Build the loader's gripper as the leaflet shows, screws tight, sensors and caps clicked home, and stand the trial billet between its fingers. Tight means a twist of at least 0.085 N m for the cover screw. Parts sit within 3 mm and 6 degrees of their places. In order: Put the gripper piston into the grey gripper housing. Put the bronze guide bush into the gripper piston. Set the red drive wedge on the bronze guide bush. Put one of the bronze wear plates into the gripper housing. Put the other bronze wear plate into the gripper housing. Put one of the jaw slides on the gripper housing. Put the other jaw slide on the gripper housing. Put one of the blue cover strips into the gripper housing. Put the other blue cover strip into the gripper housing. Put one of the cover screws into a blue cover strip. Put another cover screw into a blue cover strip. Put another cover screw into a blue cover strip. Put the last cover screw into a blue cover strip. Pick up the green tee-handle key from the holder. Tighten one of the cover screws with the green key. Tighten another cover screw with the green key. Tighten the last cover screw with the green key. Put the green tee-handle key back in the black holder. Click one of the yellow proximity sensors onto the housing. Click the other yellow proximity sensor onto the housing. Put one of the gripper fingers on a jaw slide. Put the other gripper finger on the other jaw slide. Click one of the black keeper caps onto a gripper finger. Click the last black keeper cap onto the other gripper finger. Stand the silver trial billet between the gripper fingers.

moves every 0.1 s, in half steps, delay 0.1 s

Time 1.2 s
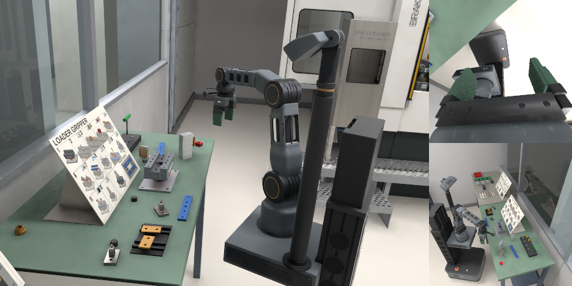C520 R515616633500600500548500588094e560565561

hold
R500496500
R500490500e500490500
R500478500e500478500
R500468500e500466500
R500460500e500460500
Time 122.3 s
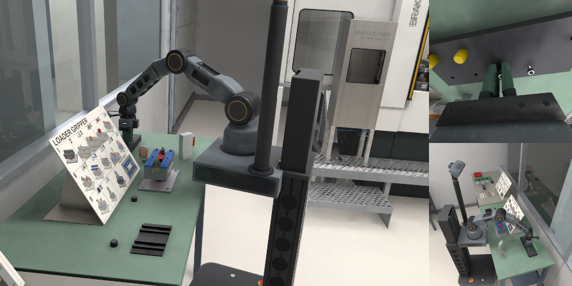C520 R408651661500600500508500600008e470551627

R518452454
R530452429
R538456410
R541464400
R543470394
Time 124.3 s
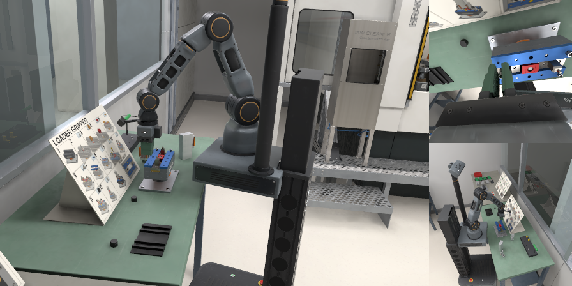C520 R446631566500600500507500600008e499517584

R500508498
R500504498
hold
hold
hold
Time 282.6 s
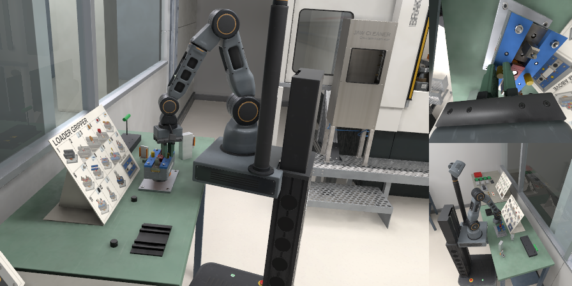C520 R462636581500600500410500456012e507514590

R500514498
R500518498
R500520498
R500500498
hold
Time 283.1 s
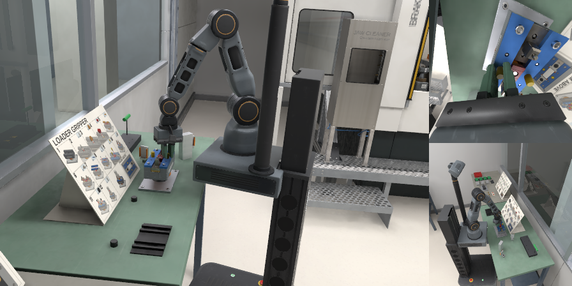C520 R462636581500600500410500457013e506514590

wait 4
R500496498
R500494498
hold
hold
R500500500
hold
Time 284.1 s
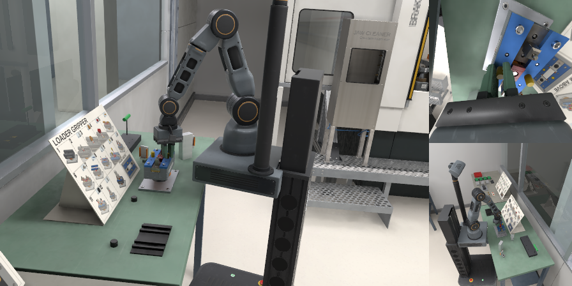C520 R462636581500600500410500456012e506514590

hold
hold
R500500500500500500510
hold
hold
hold
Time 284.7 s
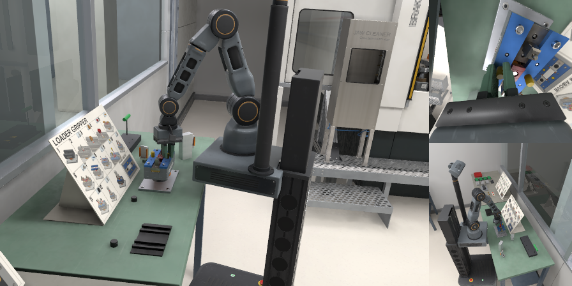C520 R462636581500600500410500457017e506514590

hold
hold
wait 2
R500482498
R498462502500502500500
R488454519500512500500
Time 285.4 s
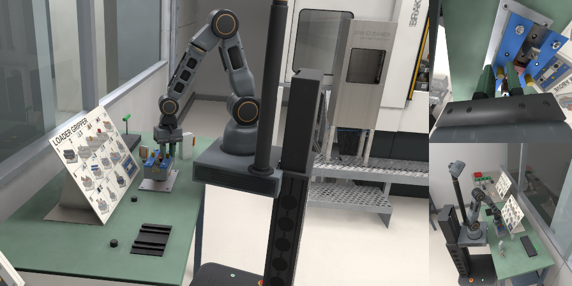C520 R462634581500600500410500457022e510513591

R471458539500524500535
R453474562500538500500
R443492581500548500500
R438504590500552500500
R436510590500554500500
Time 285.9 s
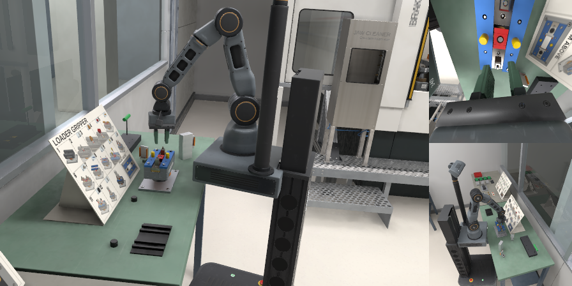C520 R451626596500600499401500487036e507514597

R438516590502554500500
R439522588502552500500
R448530575502546500500
R459536558502538502500
R475534534502524502500
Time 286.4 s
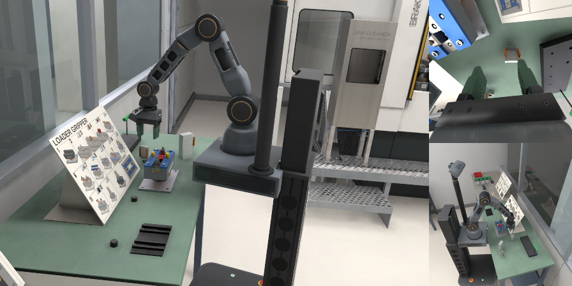C520 R436632619500600500406500533057e492521605

R489528515500510500500
R496518504
R498508502
hold
hold
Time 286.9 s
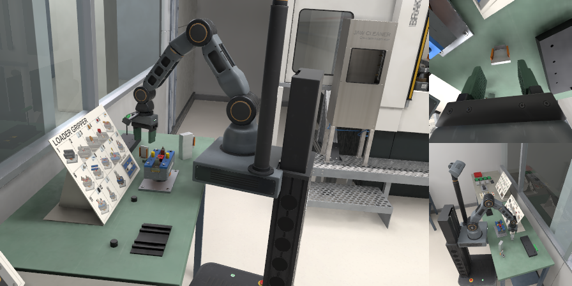C520 R434637622500600500408500540057e488524607

hold
R500510498500500500495
R500522496
R498534496502500500500
R498540496
R500538498
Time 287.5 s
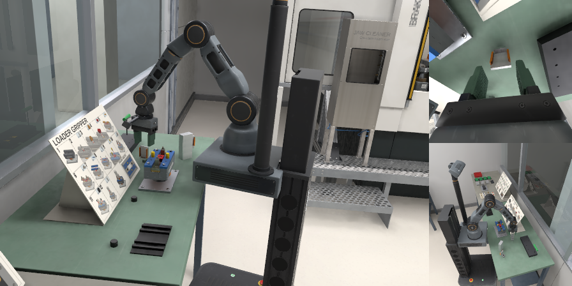C520 R434643621500600500408500540052e484527607

R500530500
R500520500
R500516500
hold
hold
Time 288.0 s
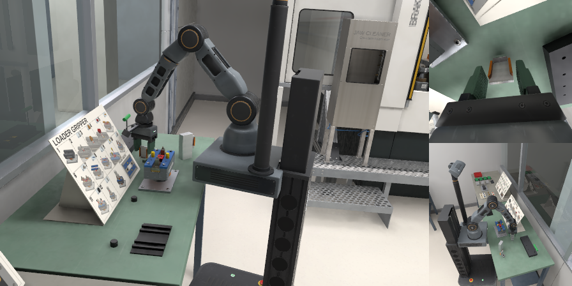C520 R433650621500600501408500540052e480530608

R500500500500500500473
hold
hold
hold
hold
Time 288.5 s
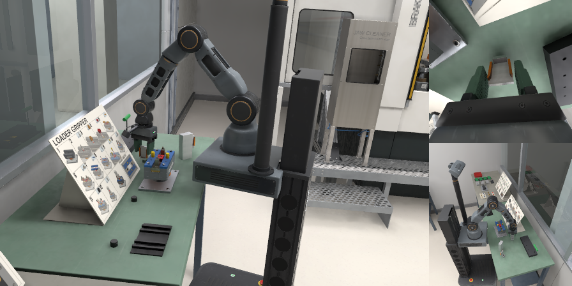C520 R433650621500600501408500540039e480530608

hold
hold
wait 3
R500484500
R500466500500498500500
R502442500500494502500
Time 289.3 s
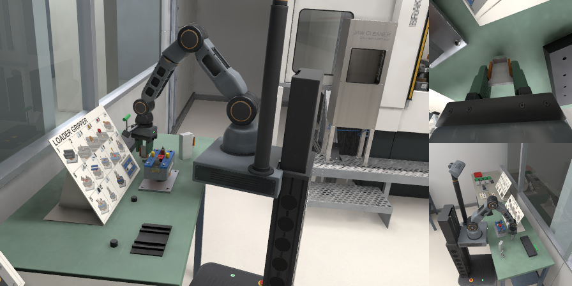C520 R433647621500600501408500540038e483528608

R504422496500488500500
R516412479500484500500
R532414457500482500500
R547428436500480500500
R555444423500480498500
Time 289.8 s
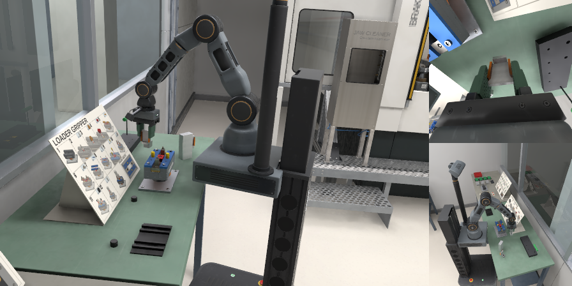C520 R438626615499600501404499528038e501516601

R559454419500480498500
R559460419498482500500
R554470425498484500500
R545484438498486498500
R529502459500492498500
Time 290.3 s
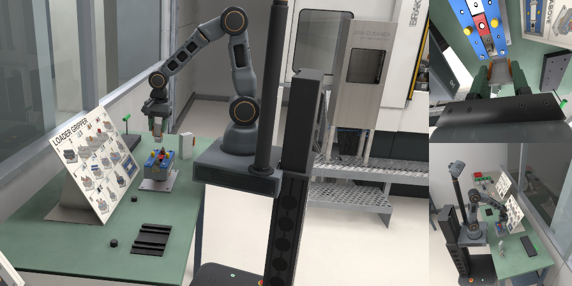C520 R453615593499600501401499511038e520511595

R514514481500496498500
R505512492
R502506498
hold
R500500500
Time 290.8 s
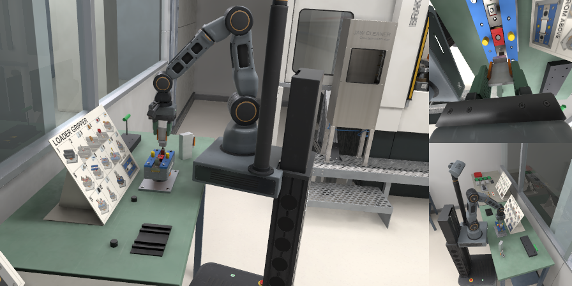C520 R456617589500600501400500508038e519511595

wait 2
R500502500
R498504500
R498508500
R500508500
R500510500
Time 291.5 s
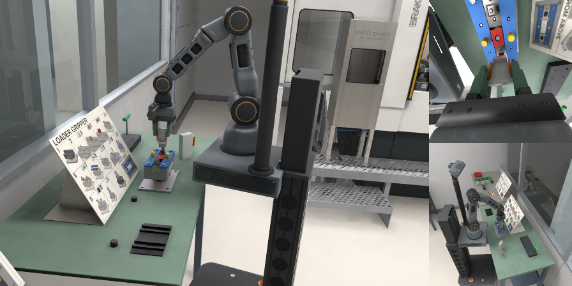C520 R456619589500600501400500508038e518511594

R500510500
R500510500
R500510500
R500510500
R500510500
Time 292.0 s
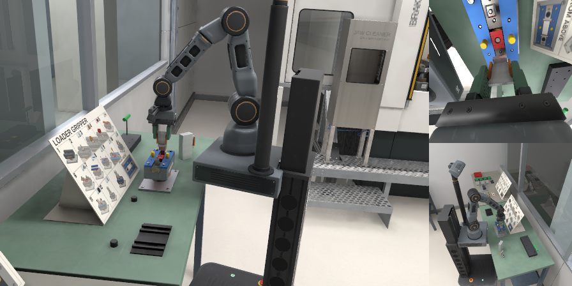C520 R456622589500600501400500508038e515511594

R500510500
R500510500
R500510500
R500510500
R500510500
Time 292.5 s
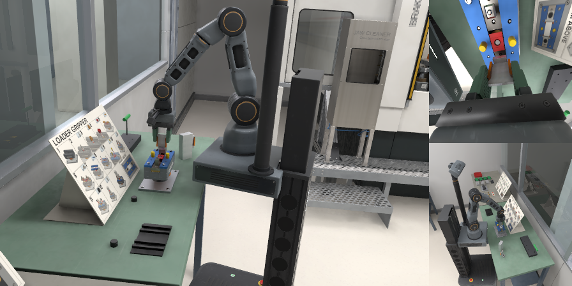C520 R456625589500600501400500508038e513512594

R500510500
R500500500
hold
hold
hold
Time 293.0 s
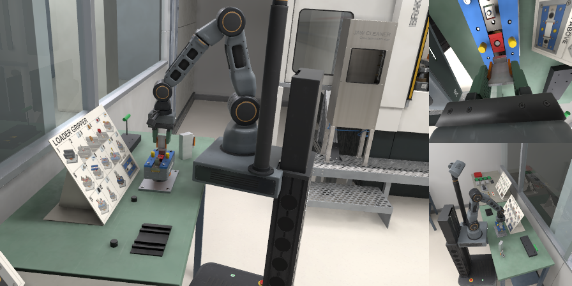C520 R456625589500600501400500508038e513512594

hold
hold
R500486500
R500472500
R500462500
R500462500
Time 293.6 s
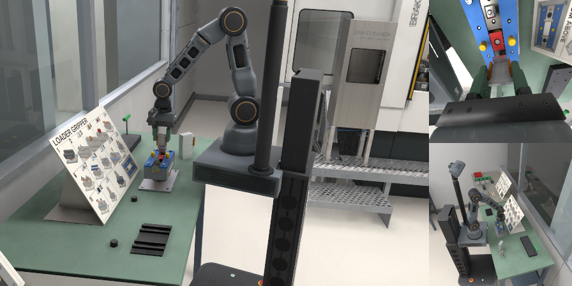C520 R456621589500600501400500508038e517511594

R500478502
hold
hold
hold
hold
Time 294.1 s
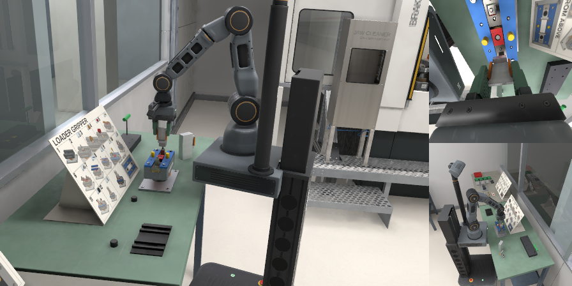C520 R456617589500600501400500508038e519511595

R500502500
R500504500
R500508500
R500510500
R500510500
R500510500
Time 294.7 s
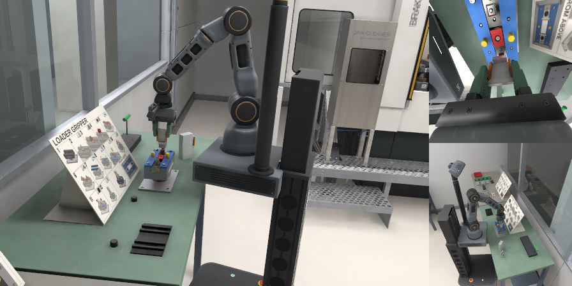C520 R456619589500600501400500508038e517511594

R500510500
R500510500
R502510500
R500510500
R500510500
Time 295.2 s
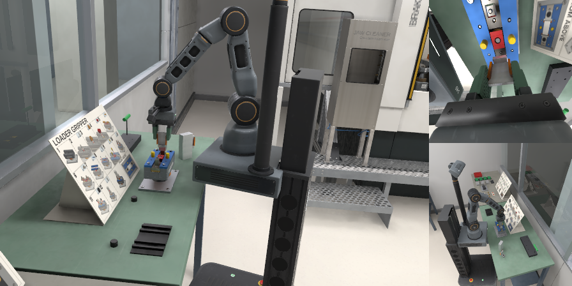C520 R456622589500600501400500508038e515511594

R500510500
R500510500
R500510500
R500510500
R500510502
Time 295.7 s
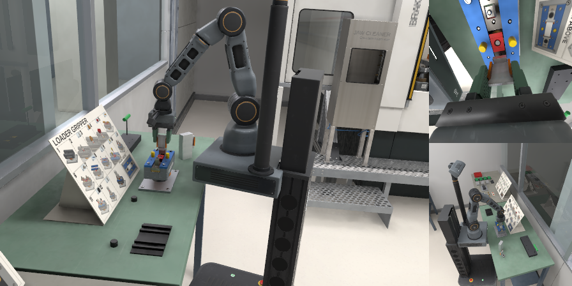C520 R456625589500600500400500508038e512512594

R500510502
R500510500
R502508500500500500510
R502506500498500500509
hold
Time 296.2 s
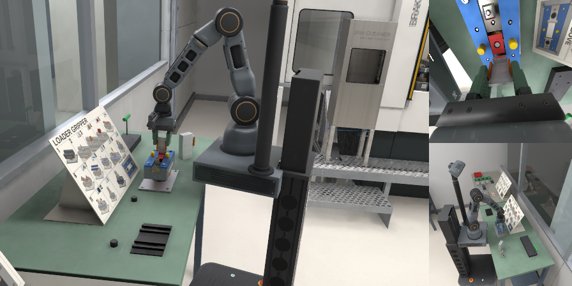C520 R456627589500600500400500508038e511512594

R500500500500500500500
R498494500
hold
hold
hold
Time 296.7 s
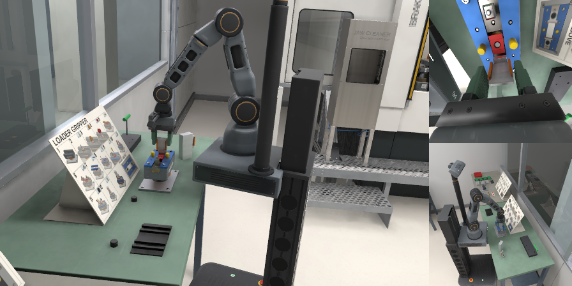C520 R456627589500600500400500508047e511512594

hold
R500482500
R500464500
R502444504
R503436512500506500511
R512456543500530500500
